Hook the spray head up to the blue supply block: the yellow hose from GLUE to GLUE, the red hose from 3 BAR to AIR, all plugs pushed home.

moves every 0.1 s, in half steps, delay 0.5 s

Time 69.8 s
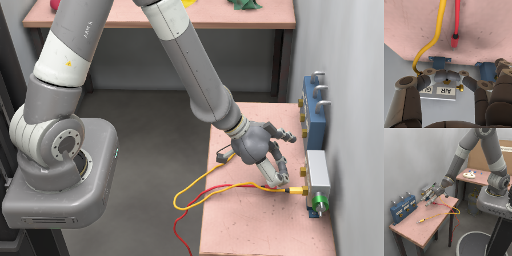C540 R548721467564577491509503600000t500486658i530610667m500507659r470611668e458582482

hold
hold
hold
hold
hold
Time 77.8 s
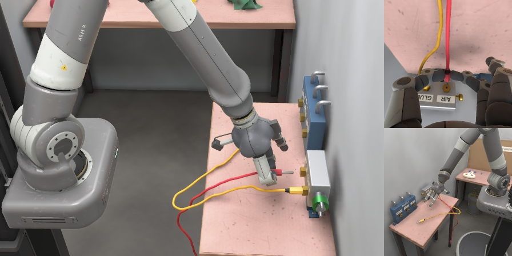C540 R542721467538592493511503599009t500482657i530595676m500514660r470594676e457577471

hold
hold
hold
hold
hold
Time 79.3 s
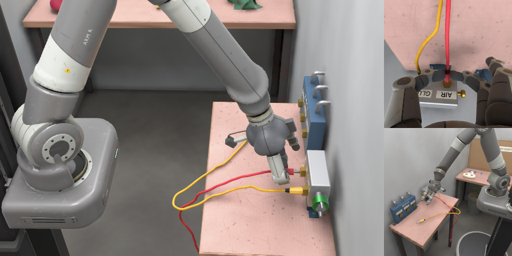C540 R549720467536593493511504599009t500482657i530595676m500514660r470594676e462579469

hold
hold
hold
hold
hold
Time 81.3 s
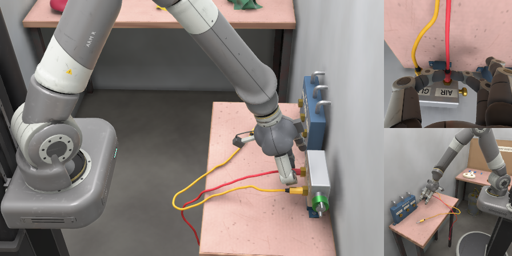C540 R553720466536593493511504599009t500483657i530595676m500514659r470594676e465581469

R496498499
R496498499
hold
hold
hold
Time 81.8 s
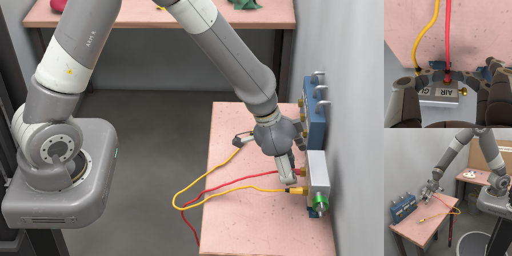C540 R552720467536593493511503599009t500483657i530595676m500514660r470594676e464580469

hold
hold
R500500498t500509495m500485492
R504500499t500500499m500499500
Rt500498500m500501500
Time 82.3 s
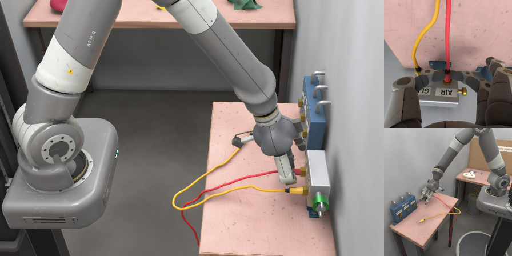C540 R552720467536593493511503599009t500483657i530595676m500514660r470594676e464580469

R502500500t500497500m500502500
R496500499t500496500m500503499
R488502500502500500500t500496500m500503500
R471508503506498499500m500503500
R458516507509496497500t500505501i500530481m500496500r500531480
R454522511507496497500
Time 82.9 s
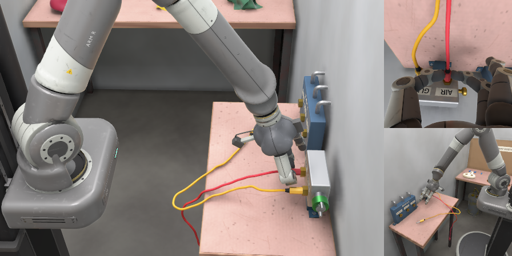C540 R552720466536593493511503599012t500481657i530595676m500516660r470594676e464580469

R457528513m500495500
R470528511502500500500t500505500m500495500
R480524509504500501500m500495500r500502498
R485516504t500504500m500495500
R486508502t500504500m500495500
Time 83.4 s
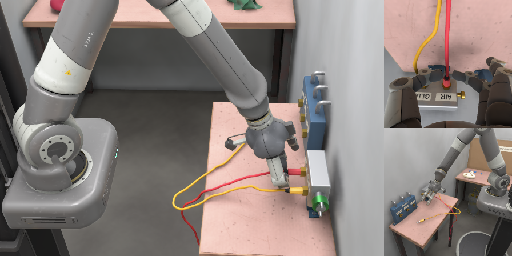C540 R546723468537593497509499600015t500479658i530610668m500517660r470610668e462578466

R488502502502500500500t500504500m500495500
R490498500504500499500t500505500m500495500
R486492498506500499500t500505499m500494499
R480484501t500505499m500495499
R469474503502500500500t500506499
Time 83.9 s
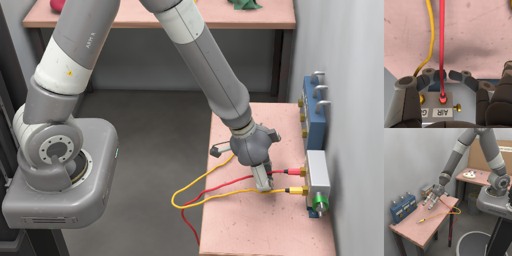C540 R539729470538593500509497600001t500485658i530624657m500510660r470624657e463579467

R463472504
R475480502t500503497m500495496
Rt500508493i500496504m500485491r500496504
Rt500514489i500493506m500477484r500494505
Rt500518486i500493506m500471478r500493506
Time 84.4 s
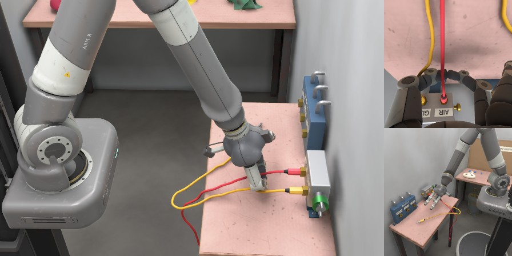C540 R534726470538592503509493599000t500489660i530624657m500508662r470624657e458576462

Rt500518487i500492506m500472479r500492506
Ri500492506r500492506
Ri500492506r500492506
Ri500492505r500492505
Ri500492505r500492505
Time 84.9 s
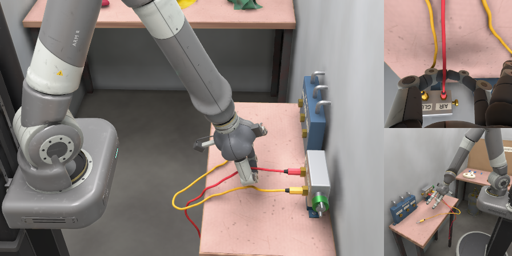C540 R530723471538592503509493599000t500490659i530620661m500507661r470620661e454574462

Rr500492505
Ri500494504r500492505
Ri500495503r500492504
Ri500497502
Ri500499500r500496502
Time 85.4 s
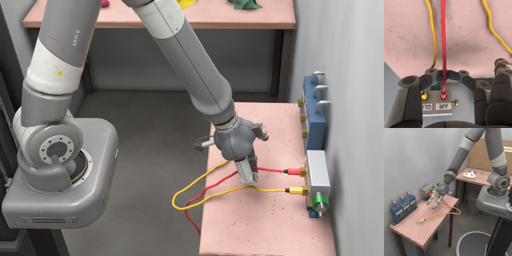C540 R530723471538592503509493599000t500490659i530608670m500506661r470609669e454574462

Rr500497501
Rr500497501
R496498501i500498501
R490496500502500502500i500497501
R480494501501500506500
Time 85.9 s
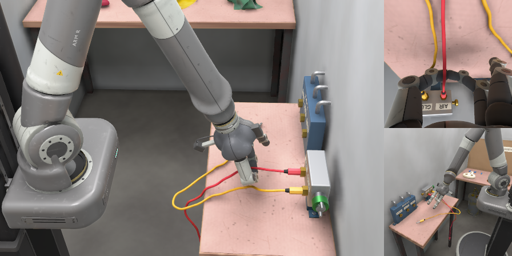C540 R530723471538592503509493599000t500490659i530601674m500506661r470598675e454574462

R465492500500500512500i500497501
R453490504501500516500i500497501
R442488505501500518500i500497501
R437484504501498518500
R438480506503498521500
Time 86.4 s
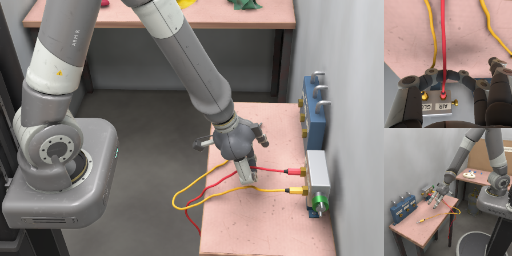C540 R529723471537593504509493599000t500490659i530598675m500506661r470594676e453573460

R442476505503500521500
R447468504501500518500
R449462504501498518500
R453456504501498518500
R459452503501500516500
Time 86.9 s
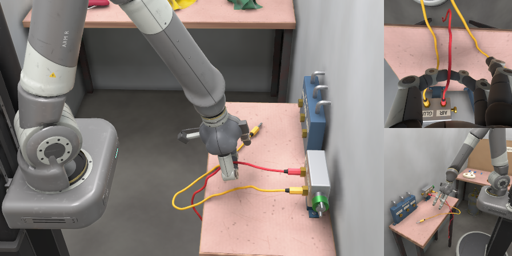C540 R514719472522597505509493599000t500490658i530595676m500506661r470594676e444570455

R465450502502500514500
R473450502500498510500
R481448503501500508500
R486444502
R492442501499500504500
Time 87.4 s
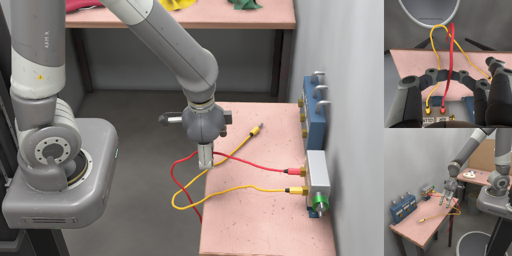C540 R499709473505600507509493599000t500490658i530594676m500506661r470594676e431567449

R496442499
R500442500
R498444500
R498450500
R498460502500500502500
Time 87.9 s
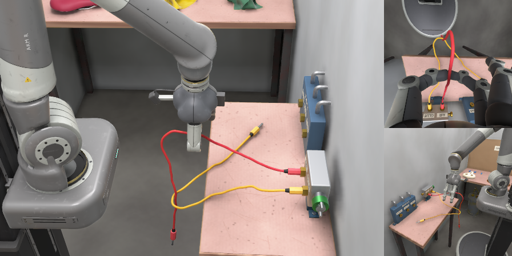C540 R494695474497600508509493599000t500490658i530594676m500506661r470594676e420566445

R500474500
R502486500
R500494500
hold
hold
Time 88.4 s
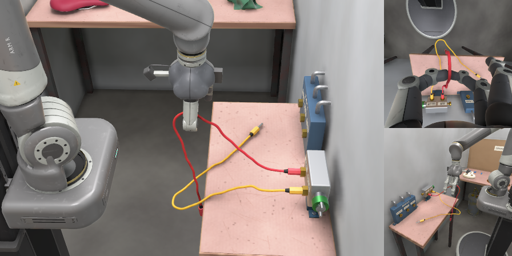C540 R493680474497600507509493599000t500490658i530594676m500506661r470594676e411566442

hold
hold
hold
hold
hold
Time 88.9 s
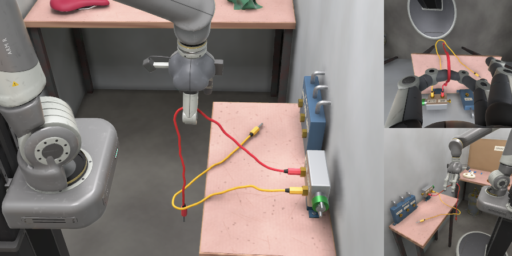C540 R493677474496600507509493599000t500490658i530594676m500506661r470594676e411566441

hold
hold
hold
hold
hold
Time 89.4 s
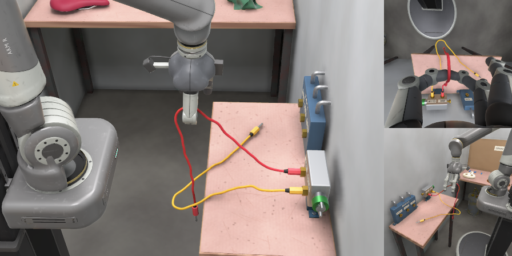C540 R493677474496600507509493599000t500490658i530594676m500506661r470594676e411566441

hold
hold
hold
hold
hold
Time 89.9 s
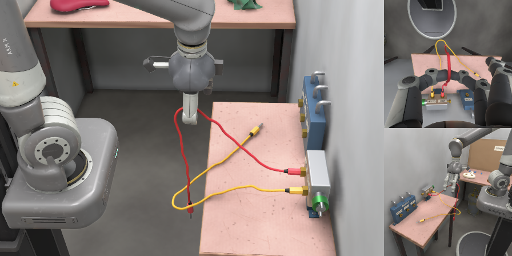C540 R493677474496600507509493599000t500490658i530594676m500506661r470594676e411566441

hold
hold
hold
hold
hold
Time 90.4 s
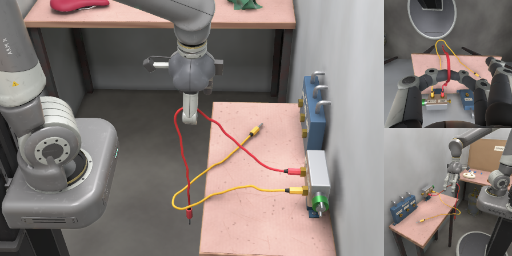C540 R493677474496600507509493599000t500490658i530594676m500506661r470594676e411566441

hold
hold
hold
hold
hold
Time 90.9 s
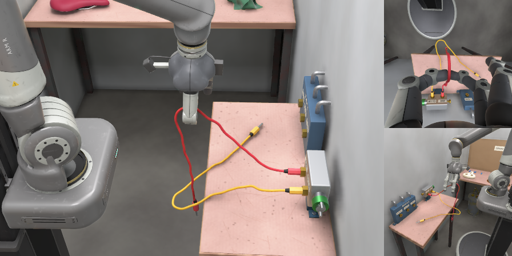C540 R493677474496600507509493599000t500490658i530594676m500506661r470594676e411566441

hold
hold
hold
hold
hold
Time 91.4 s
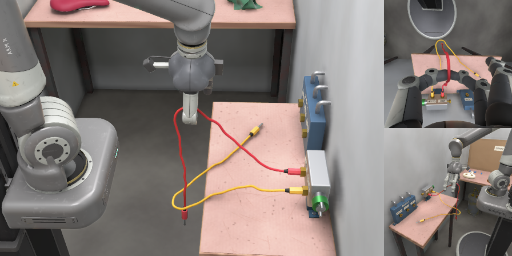C540 R493677474496600507509493599000t500490658i530594676m500506661r470594676e411566441

hold
hold
hold
hold
hold
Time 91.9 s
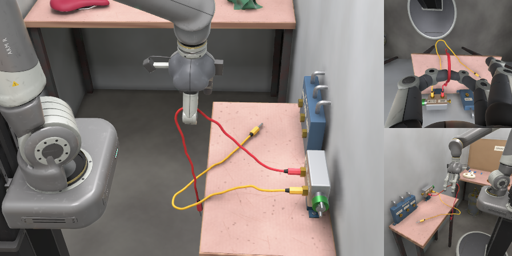C540 R493677474496600507509493599000t500490658i530594676m500506661r470594676e411566441

hold
hold
hold
hold
hold
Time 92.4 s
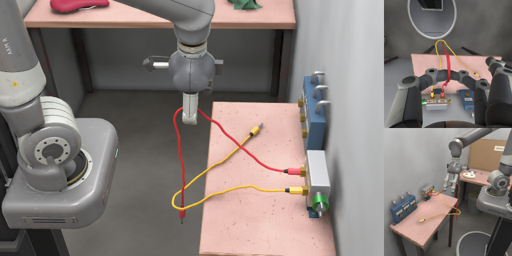C540 R493677474496600507509493599000t500490658i530594676m500506661r470594676e411566441

hold
hold
hold
hold
hold
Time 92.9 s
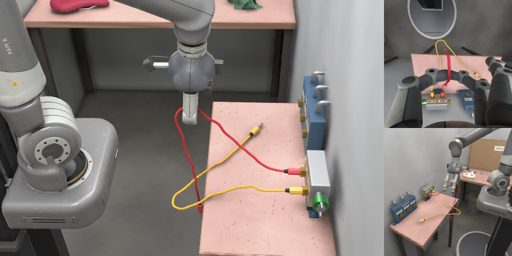C540 R493677474496600507509493599000t500490658i530594676m500506661r470594676e411566441

hold
hold
hold
hold
hold
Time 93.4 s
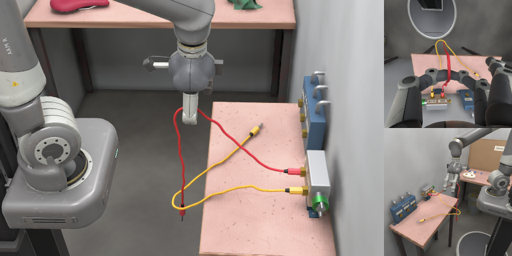C540 R493677474496600507509493599000t500490658i530594676m500506661r470594676e411566441

hold
hold
hold
hold
hold
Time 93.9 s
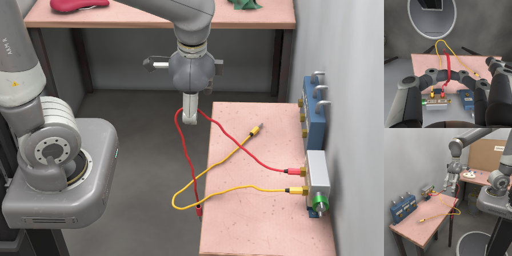C540 R493677474496600507509493599000t500490658i530594676m500506661r470594676e411566441

hold
hold
hold
hold
hold
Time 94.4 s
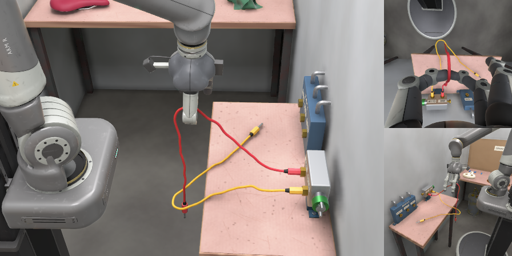C540 R493677474496600507509493599000t500490658i530594676m500506661r470594676e411566441

hold
hold
hold
R500496500
R502494498
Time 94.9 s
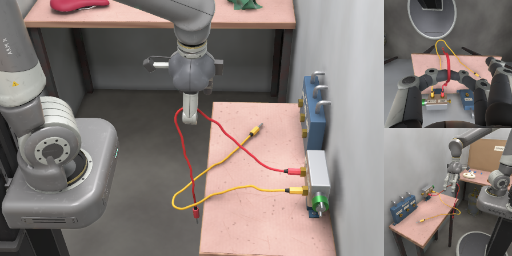C540 R493677474496600507509493599000t500490658i530594676m500506661r470594676e411566441

R503490496
R503486494
R505480495
R505476495e496502489
R505472495
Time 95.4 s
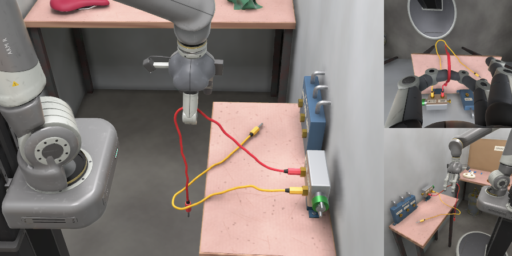C540 R493676474496600507509493599000t500490658i530594676m500506661r470594676e411566441

R505466495500500498500
R505458497
R502454498500500498500
R504450499499500496500
R504448501499502496500
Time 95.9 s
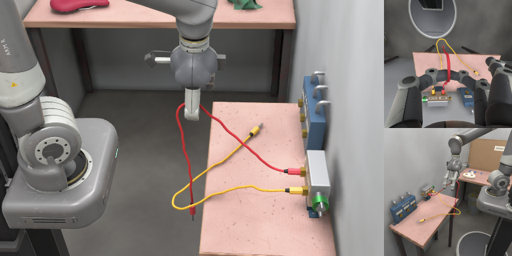C540 R494672473496600507509493599000t500490658i530594676m500506661r470594676e410566440

R508452503499502494500
R513456508
R516458513499502494500
R521458518499502492500
R525460522500504490500
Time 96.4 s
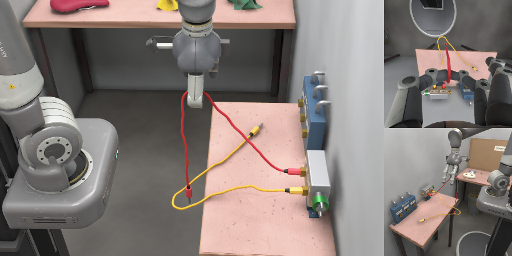C540 R497661472498600507509493599000t500490658i530594676m500506661r470594676e406567438

R530464525500504490500m500472478
R536466530500504488500
R539468533500506488500
R543470535498506486500
R547474538498506486500
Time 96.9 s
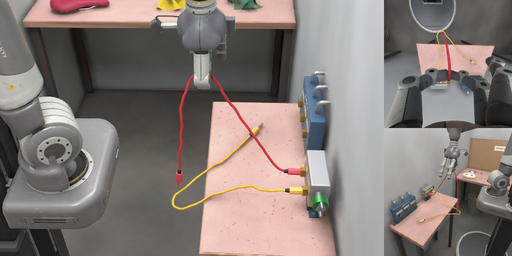C540 R503651474503600506511493599000t500490659i530594676m500507662r470594676e408567439

R546476540500506486500
R548478540500506486500
R548480540498504486500
R548482540498504488500
R548476540500506488500
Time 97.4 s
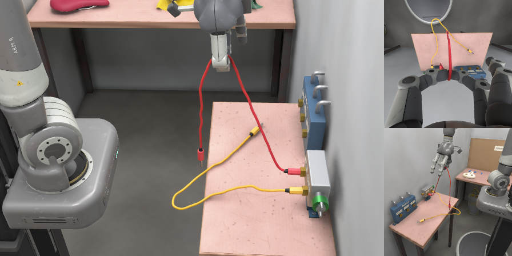C540 R515646482512599504516494598000t500490659i530594676m500506662r470594676e416566443

R546478540500506488500
R542482539498504488500m500472477
R538484539498502488500t500519486
R533484534500502488500m500472477
R526482528502502490500
